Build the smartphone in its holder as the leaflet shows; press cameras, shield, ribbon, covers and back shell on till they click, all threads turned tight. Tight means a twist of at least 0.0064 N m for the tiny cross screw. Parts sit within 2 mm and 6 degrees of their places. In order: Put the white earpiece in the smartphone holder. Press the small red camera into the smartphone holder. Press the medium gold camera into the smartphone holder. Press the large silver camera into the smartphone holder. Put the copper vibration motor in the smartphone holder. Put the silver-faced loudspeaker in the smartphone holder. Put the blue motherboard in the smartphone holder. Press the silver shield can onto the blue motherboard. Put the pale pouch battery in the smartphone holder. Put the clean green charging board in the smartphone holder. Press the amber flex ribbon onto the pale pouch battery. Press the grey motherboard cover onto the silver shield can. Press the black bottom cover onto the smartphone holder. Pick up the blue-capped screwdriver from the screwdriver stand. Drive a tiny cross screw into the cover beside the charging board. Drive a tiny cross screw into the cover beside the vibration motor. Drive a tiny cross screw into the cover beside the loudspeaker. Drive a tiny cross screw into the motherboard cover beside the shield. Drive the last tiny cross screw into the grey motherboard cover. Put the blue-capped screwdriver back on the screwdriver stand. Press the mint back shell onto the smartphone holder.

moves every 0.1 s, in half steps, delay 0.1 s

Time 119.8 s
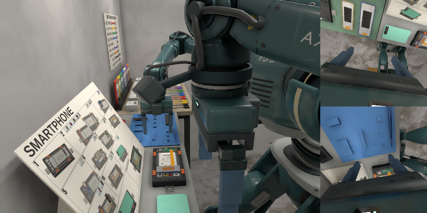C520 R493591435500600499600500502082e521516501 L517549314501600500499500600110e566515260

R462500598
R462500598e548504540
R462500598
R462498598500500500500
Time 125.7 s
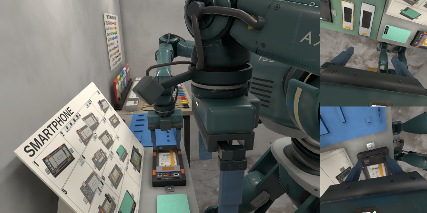C520 R501596413501600500600499502069e509518485 L517549314501600500499500600110e566515260

R500504500
R500504500
hold
hold
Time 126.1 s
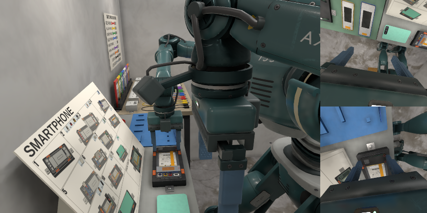C520 R501597413501600500600499502069e509518485 L517549314501600500499500600110e566515260

R500502500
R502506501
R502508501
R502508501
R502510501
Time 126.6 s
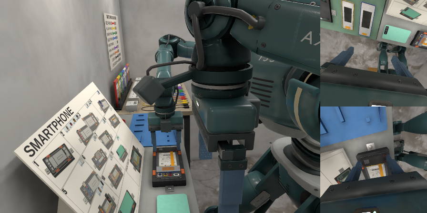C520 R501597413501600500600499502069e509518485 L517549314501600500499500600110e566515260

R502508501
R500504500
R500500500
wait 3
R500498500500500500510
R500498500500500500505
hold
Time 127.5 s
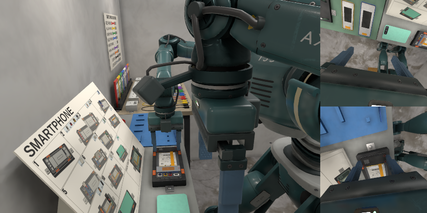C520 R501597413501600500600499502069e509518485 L517549314501600500499500600110e566515260

hold
R500494500
R500484500
R498472508498512499460
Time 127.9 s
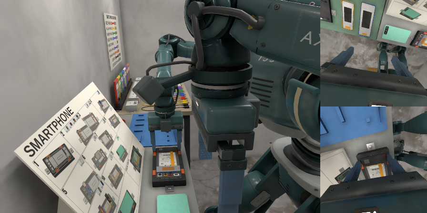C520 R501597413501600500600499502074e509518485 L517549314501600500499500600110e566515260

R495466525499536497460
R494468541501560498467
R492474551500578500500
R491478558500586500500e538484549
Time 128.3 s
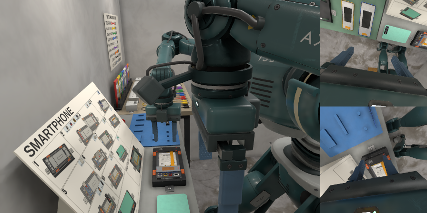C520 R500590418502600499597498476047e513515491 L517549314501600500499500600110e566515260

R486478559501588498500
R477472561501590498500
R468466565500588500500
R459458569500588500500
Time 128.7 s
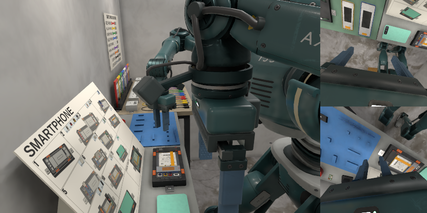C520 R497584432502600499561498421032e522513502 L517549314501600500499500600110e566515260

R452452569500586500500e538484530
R445450565502586501500e526480515
R438450556503586499500e513482505
R430456542500588500500e496484491
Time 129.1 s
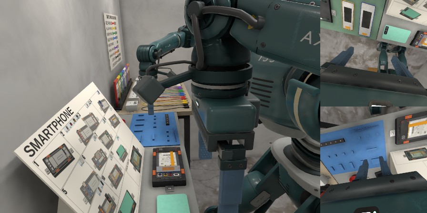C520 R488575445500600498505498400032e530510509 L517549314501600500499500600110e566515260

R425464525502588501500e479482476
R422476502503588499500e462480459
R416484480502588501500e451482442
R414492465502588501500e443488428
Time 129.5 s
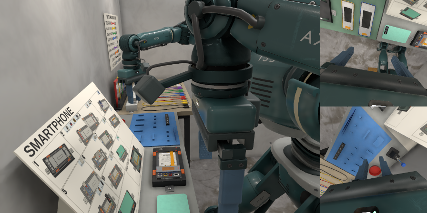C520 R470566453500600499435499424032e526506504 L517548314501600500499500600110e566514260

R413498455502588501500e440494417
R422504455502576501500e448498420
R442508465500558500500
R464514478500536500500
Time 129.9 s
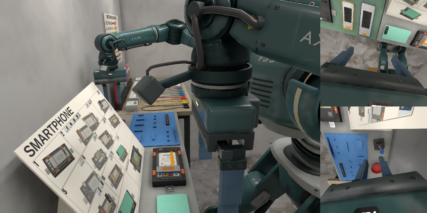C520 R451565444500600501402500479032e514504486 L517549314501600500499500600110e566515260

R486522492499514502500
R497520498
hold
hold
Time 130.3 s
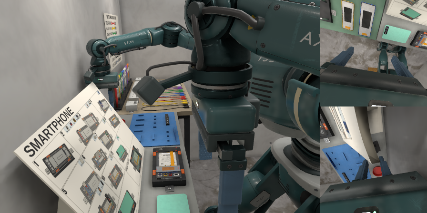C520 R447569441500600501400500495032e510506481 L517549314501600500499500600110e566515260

hold
R499514502501500503500
R499528502500500504500
R499532502
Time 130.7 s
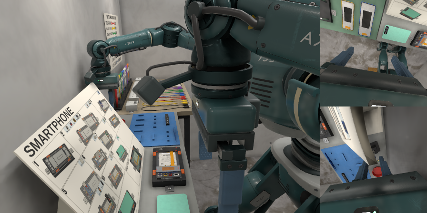C520 R447569441499600501400499495032e510507482 L517549314501600500499500600110e566515260

R499524502
R500514500
hold
hold
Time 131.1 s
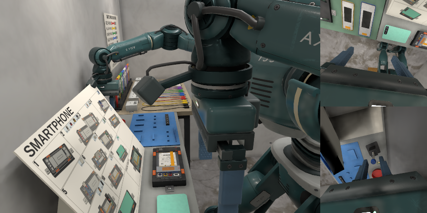C520 R447576442498600500400498495032e510509483 L517549314501600500499500600110e566515260

R500500500500500500468
hold
hold
hold
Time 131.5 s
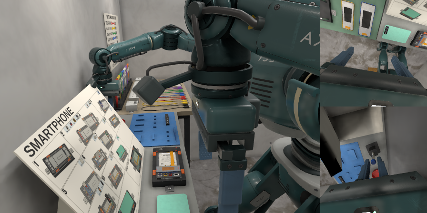C520 R447576442498600500400498495017e510509483 L517549314501600500499500600110e566515260

hold
hold
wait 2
R501484498502500501500
R503464499
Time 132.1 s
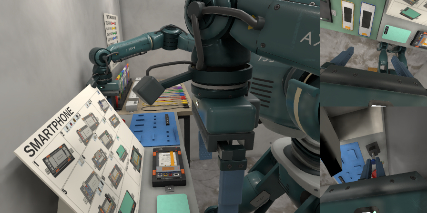C520 R447576442498600500400498495013e510509483 L517549314501600500499500600110e566515260

R503446499
R504436500500496500500
R511434504500486500500
R522440513500472500500
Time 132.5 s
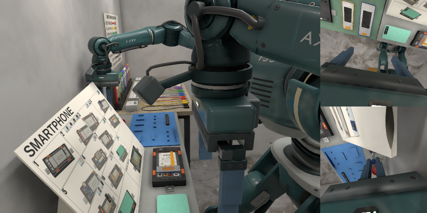C520 R447565442497600501400497494013e512504483 L517549314501600500499500600110e566515260

R541466525498444499500
R556494536499422497500
R560510540501414498500
R561512539501412498500e545510562
